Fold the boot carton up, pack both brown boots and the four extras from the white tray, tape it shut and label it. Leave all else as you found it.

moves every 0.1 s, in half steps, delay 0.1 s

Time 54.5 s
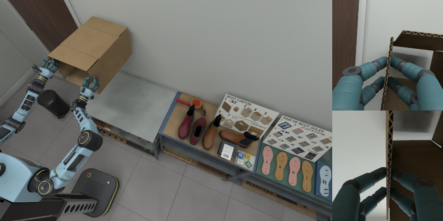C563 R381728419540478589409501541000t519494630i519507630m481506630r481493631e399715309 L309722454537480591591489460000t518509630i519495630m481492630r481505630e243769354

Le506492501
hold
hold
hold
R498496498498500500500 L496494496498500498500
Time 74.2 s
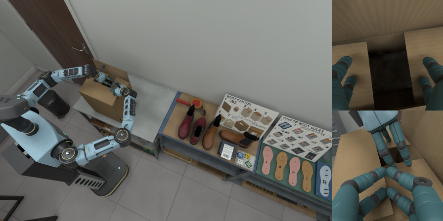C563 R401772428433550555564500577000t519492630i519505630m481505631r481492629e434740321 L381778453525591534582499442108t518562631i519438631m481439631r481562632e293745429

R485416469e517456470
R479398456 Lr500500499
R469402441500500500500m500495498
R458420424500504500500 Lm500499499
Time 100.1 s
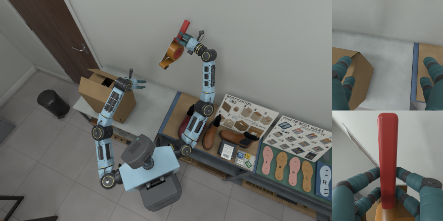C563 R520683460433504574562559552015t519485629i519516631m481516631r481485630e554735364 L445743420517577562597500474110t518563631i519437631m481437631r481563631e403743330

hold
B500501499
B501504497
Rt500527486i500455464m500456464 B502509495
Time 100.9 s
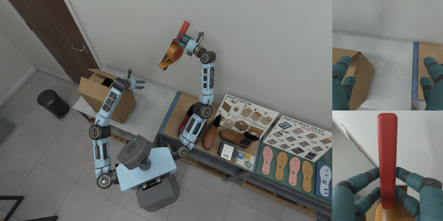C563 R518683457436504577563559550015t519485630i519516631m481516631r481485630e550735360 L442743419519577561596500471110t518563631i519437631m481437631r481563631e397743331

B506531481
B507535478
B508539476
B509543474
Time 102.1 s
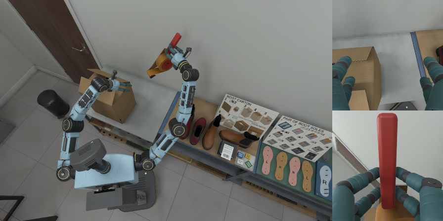C563 R502683433458504591574559532015t519485630i519516631m481516631r481485630e507735331 L419743417534577554585500447110t518563631i519437631m481437631r481563631e352743344

B515569457
B515571457
B516572456
B516573455
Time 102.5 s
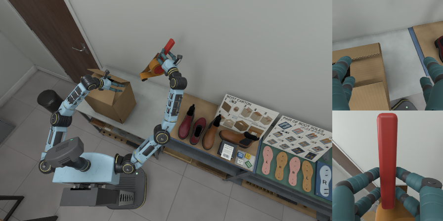C563 R492683423470504595578559522015t519485630i519516631m481516631r481485630e483735322 L407743418541577549577500436110t518563631i519437631m481437631r481563631e331743355

L498500496 B517574454
Rt500527486m500455463 B517575453
B517575453
B516575453
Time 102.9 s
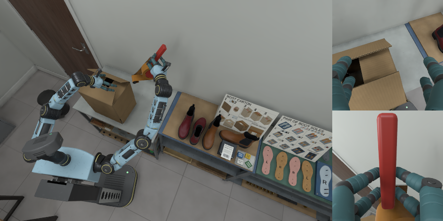C563 R480683415484504599580559511015t518485630i519515631m481515631r481485630e457735316 L396743421548577543567500426110t518563631i519437631m481437631r481563631e312743369

B516575454
B516574454
B517574454
B516573455
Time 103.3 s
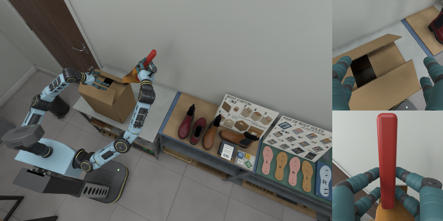C563 R467683407498504600581559500015t518485630i519515631m481515631r481485630e431735312 L385743426553577536557500418110t518563631i519437631m481437631r481563631e294743385

B516571456
B515569457
B515567458
B514565460
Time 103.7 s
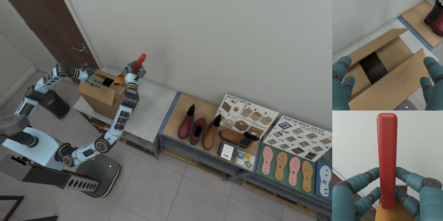C563 R454683403511504599580559489015t518485630i519515631m481515631r481485630e406735313 L375743432557577529545500411110t518563631i519437631m481437631r481563631e280743403

B513563461
B512561462
B512558464
B512554467
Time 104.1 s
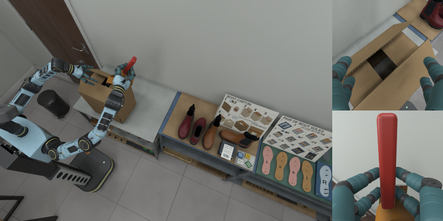C563 R442683400522504598579559480015t518485630i519515631m481515631r481485630e385735316 L367743437560577522535500406110t518563631i519437631m481437631r481563631e269743420

B511551469
B510548470
B509544472
B508540475
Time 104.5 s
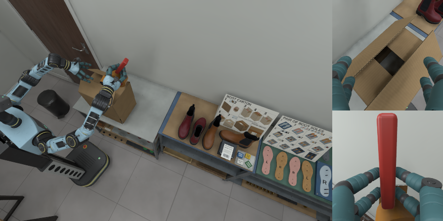C563 R433683399530504595576559473015t518485630i519515631m481515631r481485630e368735320 L361743443562577517527500404110t518563631i519437631m481437631r481563631e262743434

B507536478
B506532480
B505528483
B505523486
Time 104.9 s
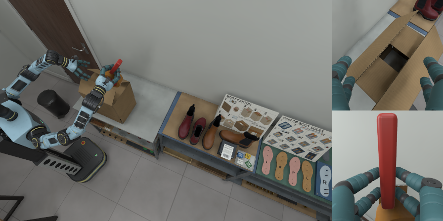C563 R426683398536504593575559469015t518485630i519515631m481515631r481485630e357735324 L357743447563577513521500402110t518563631i519437631m481437631r481563631e258743443

B504519488
B503514491
B501510494
B501505497
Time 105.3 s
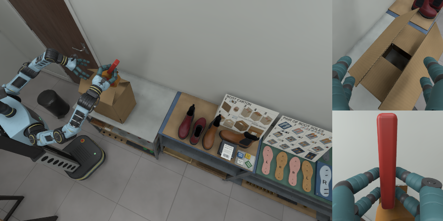C563 R424683399539504592574559467015t518485630i519515631m481515631r481485630e352735326 L356743449563577511518500402110t518563631i519437631m481437631r481563631e257743448

hold
hold
hold
hold
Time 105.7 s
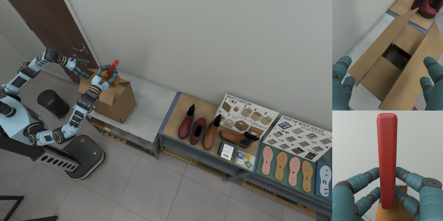C563 R424683398539504592574559466015t518485630i519515631m481515631r481485630e351735326 L356743448563577511518500402110t518563631i519437631m481437631r481563631e256743449

hold
hold
hold
hold
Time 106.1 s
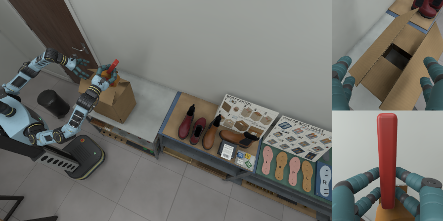C563 R423683398539504592574559466015t518485630i519515631m481515631r481485630e351735326 L356743449563577511518500402110t518563631i519437631m481437631r481563631e256743449

hold
hold
hold
hold
R500508498
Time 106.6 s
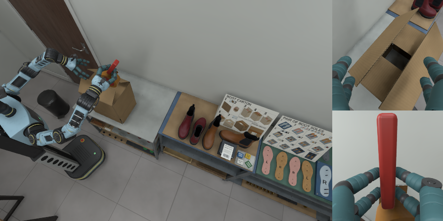C563 R423683398539504592574559466015t518485630i519515631m481515631r481485630e351735326 L356743449563577511518500402110t518563631i519437631m481437631r481563631e256743449

R510524495
R527550489t500526487m500455462
R543572487502500500500
R556592482
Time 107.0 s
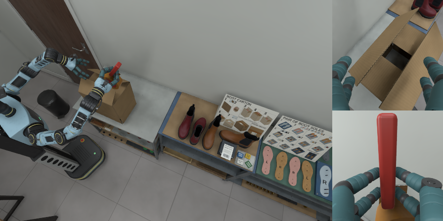C563 R428690397539504592574559467015t518484630i519515631m481515631r481485630e354740324 L356743449563577511518500402110t518563631i519437631m481437631r481563631e256743449

R564606481502502500500
R568612481502502500500
R569616483502502500500 L494500501
R565618489 L496504500
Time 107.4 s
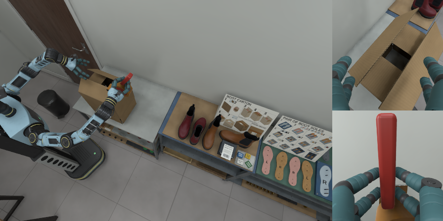C563 R441710394540502592574559467015t518484630i519515631m481515631r481485630e357750322 L356743448563577511518500402110t518563631i519437631m481437631r481563631e256743449

R562620495502500500500 L498508500
R553620508 L502516502
R545620521e510538537 L504522502
R530614531500502500500e511544531 L506530503
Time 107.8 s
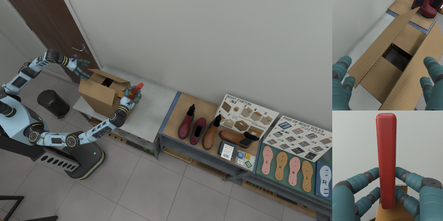C563 R452731395539501592574559468015t518484630i519515631m481515631r481485630e360757326 L357746449563577511518500402110t518563631i519437631m481437631r481563631e257744449

R518606534e509544525 L506534503
R509592531e505544526 L504544502
R501576528e507542523 L502552500
R488562523e504538502 L498564500
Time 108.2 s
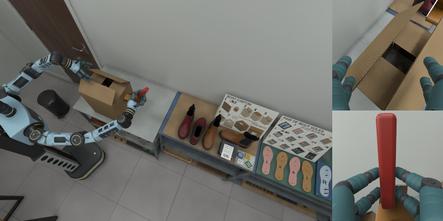C563 R456749400540501592574558467015t518484630i519515631m481515631r481485630e361765329 L359753449563577511518500402110t518563631i519437631m481437631r481563631e257748451

R478550520 L496570500
R469540515 L494574501
R465534512 L494572499500500500500
R469524507 L496568498m500501501
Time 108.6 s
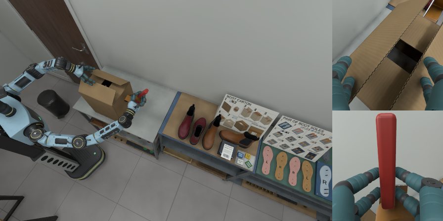C563 R452757404541501591574558466015t518484630i519515631m481515631r481485630e360771323 L359765449563576512518500402110t518563631i519437631m481436631r481564631e255756456

R477516507 L496564498
R486508503 L496554502
L496544502
L498534502
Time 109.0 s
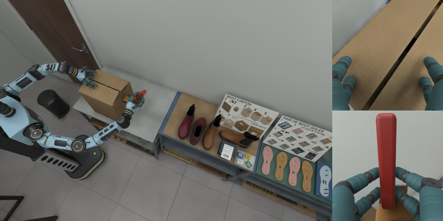C563 R450760404540501591574558467015t518484630i519515631m481515631r481485630e360773320 L359774449563576512518500402110t518563631i519437631m481437631r481563631e254761459

R496498500 L498526502
hold
Lm500501500r500499500
hold
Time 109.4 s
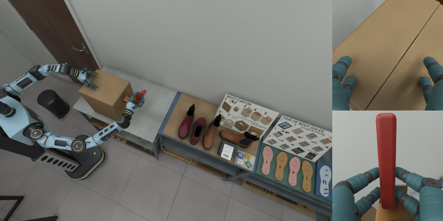C563 R450760404540501592574558467015t518484630i519515631m481515631r481485630e360773320 L359776449563577512518500402110t518563631i519437631m481437631r481563631e254763459

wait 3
R496496502 Lr500499501
Lm500502501
R498496502
hold
hold
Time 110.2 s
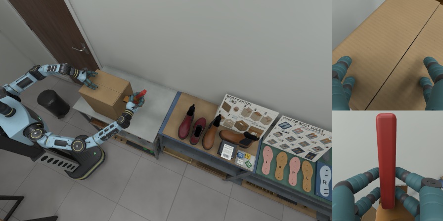C563 R450760405540501592574558467015t518484630i519515631m481515631r481485630e360773321 L359776449563577512518500402110t518563631i519437631m481437631r481563631e254763459

Lr500499501
R494496503
R490494503
R485492506
R477486507m500455461r499543468
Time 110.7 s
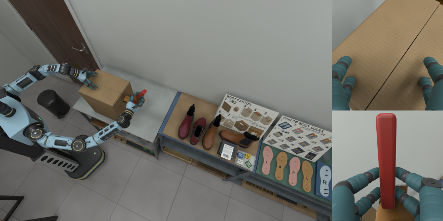C563 R450759405540501592574558467015t518484630i519515631m481515631r481485630e360773320 L359776449563577512518500402110t518563631i519437631m481437631r481563632e254763459

R469482509 Lr500499500
R461478514
R459476514
R464472516t501528486i499457466
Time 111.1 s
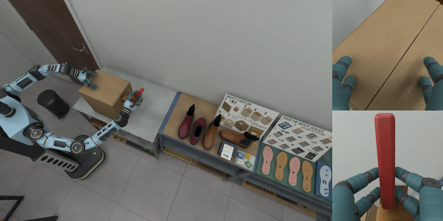C563 R445757406541501591574558466015t518483630i519514630m481516631r481485630e359772316 L359776449563577512518500402110t518563631i519437631m481437631r481563631e254763459

R469468513i499458466r499542469 Lm500502501
R477462511
R485454506i499459467r499540470
R489448505
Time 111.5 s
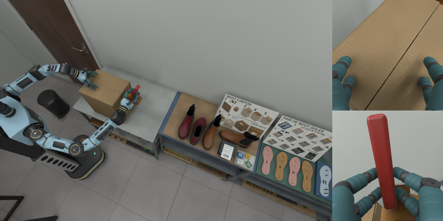C563 R442752408541502591575556465015t518482631i519513630m481518631r481487630e359770314 L359776449563577511518500402110t518563631i519437631m481436631r481563631e254763459

R487444507502500504500
R477442511500500498500
R466442516497500492500 Lm500503501
R450444524494498483500i499459467m499453460r499539471
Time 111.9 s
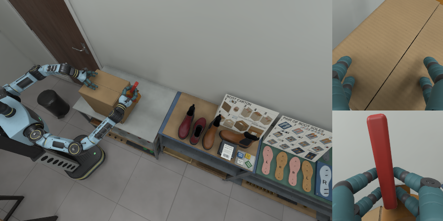C563 R440744409541502591577553464015t518482631i519513630m481518631r481487630e359767315 L359776449563577511518500402110t518563631i519437631m481436631r481563631e254763459

R437444529491498475500
R425448534487498469500
R420452537484498466500
R414460540484498464500 Lr500500499
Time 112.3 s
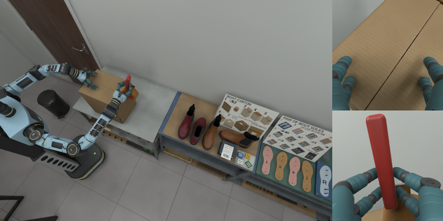C563 R431735413542502591585534460015t517482631i519513630m481518631r481487630e358764313 L359776449563577511518500402110t518563631i519437631m481436631r481563631e254763459

R412466540486498463500
R412476542484498466500
R412484542484498464500 Lm500504502r500500501
R412490542484498464500
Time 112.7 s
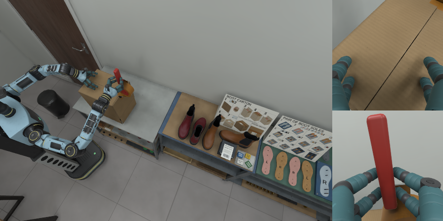C563 R417730419542502591591506458015t518482631i519513630m481518630r481487630e357763311 L359777449563577512518500402110t518563631i519437631m481436631r481563630e254763459

R412496542484498464500 Lr500500501
R412504542484500464500t502530485i499459468m499453461r499539472 Lm500504501
R414512542482500464500i499459468m499453461r499539472 Lm500504501
R414520542482498464500i499459468m499453461r499539471
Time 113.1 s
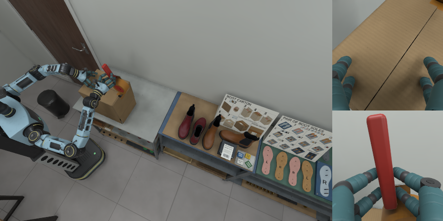C563 R403730425543501590588478458015t518482631i519513630m481518630r481487630e357762311 L359776449563577512518500402110t518563631i519437631m481436631r481563631e254763459

R416526541482498464500t502530484i499459468m499453461r499539471
R418532541482498464500i499459468m499453461r499539471 Lm500504501
R420536539484500466500i499459468m499453461r499539471e503498512
R425538536485500471500i499459467m499453461r499540470e504498516 Lm500504501
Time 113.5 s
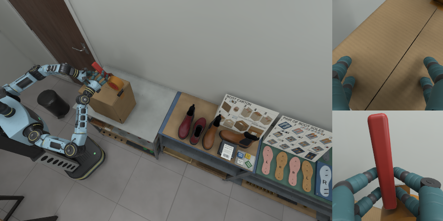C563 R389733432543501590579452463015t518482631i519514630m481517630r481486630e358763313 L359776449563576512518500402110t518563631i519437631m481437631r481564631e254763459

R429536534487500475500i499459467m499453461r499540470 Le500496500
R435532531490500481500i499459467m499453461r499540470 L492498503r500498501
R443528528493500487500i499459467m499453461r499540470 L485486506
R450522525495500490500i499459467m499453461r499540470 L467464510
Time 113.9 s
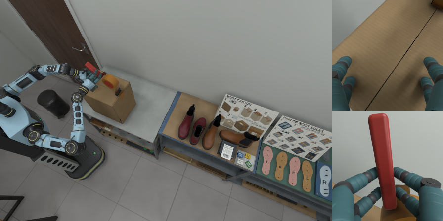C563 R377739437543500590569436467015t518482631i519513630m481517630r481486630e359762316 L358776449563577512518500402110t518563631i519437631m481438631r481564631e254762460

R456516521495500494500i499459468m499453461r499540471 L451438511m500501500r500499500
R460512516498500498500i499459468m499453461r499539471 L433416513m500498499
R465510514498500500500i499459468m499453461r499540471 L423402516m500497499
R467510514i499459468m499453461r499540471 L420394519r500501500
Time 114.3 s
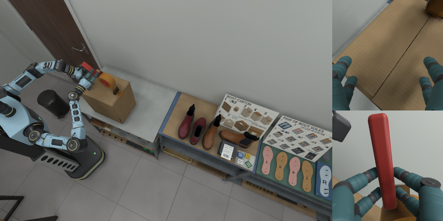C563 R370741441543501590565430470015t518482631i519514630m481517630r481486630e359762319 L350766452564576512518500402110t518563631i519437631m481439632r481562631e248758464

R471510515500500502500i499459468m499453461r498540471 L420390519500500498500
R466510518500500500500i499459468m499453461r498540471 L429386516502500496500e465450510
R462512518500500498500i499459468m499453461r498540471 L439382511501502492500m500499500e470446503
R454514521498500498500i499459468m499453461r498540471 L452374505503500488500e479442492
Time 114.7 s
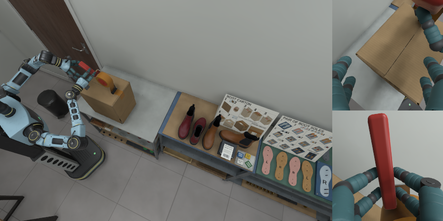C563 R365742443543500590562428471015t518482631i519514630m481517630r481486630e360762323 L338747455565575512518500402110t518563631i519437631m481438631r481563631e242750466

R452514521498500498500i499459468m499453461r498540471 L462372502502500484500e486442485
R448514524498500498500i499459468m499453461r498540471 L472368499504500481500
R446514524500500498500t501530484i499459468m499453461r498540471 L477368496504500479500
R444514526500500498500i499459468m499453461r498540471 L479372496504500479500
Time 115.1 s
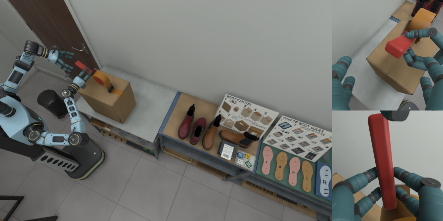C563 R357744447543501590559424473015t518482631i519513630m481517630r481486630e361762329 L332725455572569513517500402110t518563631i519437631m481437631r481563631e240740463

R443514526500500498500i499459468m499453461r498540471 L481380496504500479500
R437512529498500500500i498459468m499453461r498540471 L483400496504500481500
R431512532500500500500i498459468m499453461r498540471 L486422498502500486500
R425510534500500502500i498459468m499453461r498540471e492490571 L490450499503500490500
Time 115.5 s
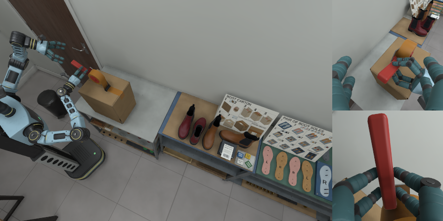C563 R347746451543501590556421474015t518482631i519513630m481517630r481486630e361761338 L329705454579560514517500401110t518563631i519437631m481437631r481563631e239731457

R420510537500500502500i498459468m499453461r498540471e486488578 L494472501
R416508537500500502500i498459469m499453462r498540471e481486583
R414508540i498459469m499453462r498539471e475490587
R414508540500500504500i498459469m499453462r498540471e470494590 L498498498
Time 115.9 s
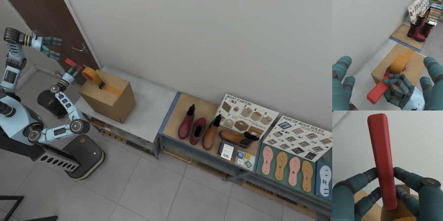C563 R334747458543501590554419475015t518482631i519513630m481517630r481486630e358758352 L329700455581557514517500401110t518563631i519437631m481437631r481563631e239730456

R414508538500500504500i498459469m499453462r498540471e463492588
R414508538502500502500i498459469m499453461r498539471e459490585
R416506537i498459469m499453461r498539471
R419506535502500504500i498459468m499453461r498539471
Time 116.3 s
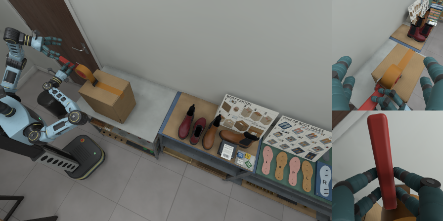C563 R319748464543500590552418476015t518482631i519513630m481517630r481486630e351756366 L329700455581557514517500402110t518563631i519437631m481437631r481563631e239730456

R425506532i498459469m499453462r498539471
R435504527i498459469m499453462r498539471
R446504522i498459469m498453461r498539471e463500546
R462504516i498459469m498453461r498539471e469496533
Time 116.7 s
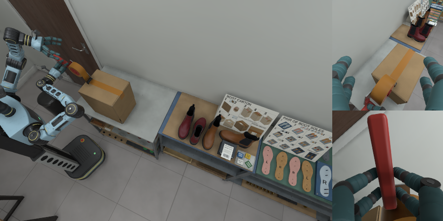C563 R307749470543500590551418476015t518482631i519513630m481518630r481487630e344755376 L328700455581557514517500402110t518563631i519437631m481437631r481563631e239730456

R473504511i498459469m498453461r498539471e482498520
Rt501530483i498459469m498453461r498539471e489506513
Ri498459469m498453461r498539471
Ri498460469m498453461r498539471
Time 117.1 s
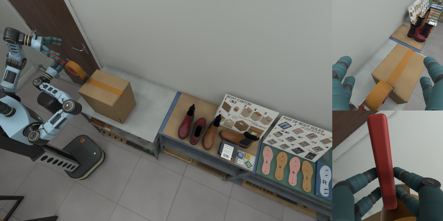C563 R303749472543500590551417476015t518482631i519513630m481518630r481487630e342754379 L328700455581557514517500402110t518563631i519437631m481437631r481563631e239730456

Ri498460469m498453461r498539471
Ri498460469m498453461r498539471
Ri498460469m498453461r498539471
Ri498460469m498453461r498539471
Ri498460469m498453461r498539471 L500500498
Ri498460469m498453461r498539471 L502500498
Ri498460469m498453461r498539471
Ri498460469m498453461r498539471 L502500498
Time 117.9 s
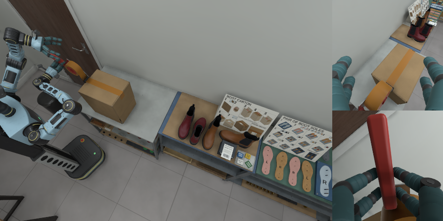C563 R303749472543500590551417476015t518482630i519513630m481518630r481487630e342754379 L329700455581557514517500401110t518563631i519437631m481437631r481563631e239730456

Ri498460469m498453461r498539471
Ri498460469m498453461r498539471
Ri498460469m498453461r498539471
R498502500503502506500i498460469m498453461r498539471
R494502501500502502500i498460469m498453461r498539471
R488504503498500496500i498460469m498453461r498539471
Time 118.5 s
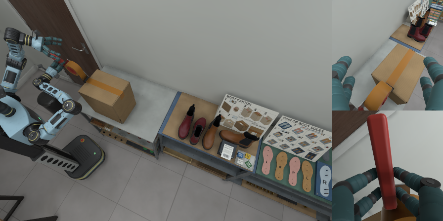C563 R302749472543501590550417476015t518482630i519513630m481517630r481486630e341754379 L329700455581557514517500401110t518563631i519437631m481437631r481563631e240730456

R481510508495500489500t502530483i498460469m498453461r498539471
R471522513490500479500i498459469m498454461r498540471
R460540516486502467500i498459469m498454462r498540471e465486528 L500500496
R452556519481500456500t500529484i498458468m498459465r498546467 L504506496
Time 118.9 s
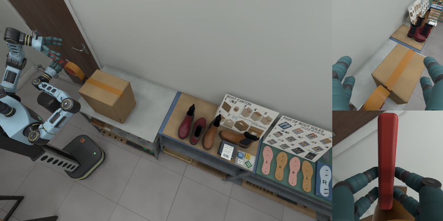C563 R298753475543501590540410481015t520483630i519514630m481513629r481482631e338753382 L329700455581557514517500402110t518563631i519437631m481437631r481563631e240730456

R452576517476500446500i498458469m498459465r498546467 L510518495498500504500
R457592515474500443500i498458469m498459465r498546467 L520534496499500508500
R471602509473500439500i498458469m498459465r498546467e463504528 L534558496498500514500
R484610504471500439500i498458468m498459465r498546466e466504524 L548576495498500516500
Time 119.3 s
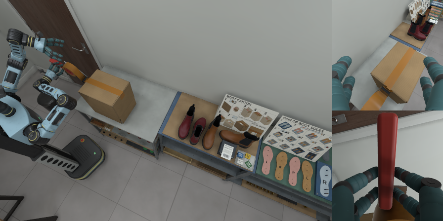C563 R291768478544499590509401495015t520483630i519514630m481513629r481482631e330753388 L332706455578561514517500402110t518563631i519437631m481437631r481563631e242731455

R496612498471500439500i498458468m498459465r498546466e468506522 L560592494496500521500
R500612496471500441500i498458468m498459465r498546466e468512522 L564602493496500523500
R502606496474500443500i498459468m498459465r498546466e468514522 L566608493496500523500
R502594496476500448500i498459468m498459465r498546466e466516522 L563614491498500520500
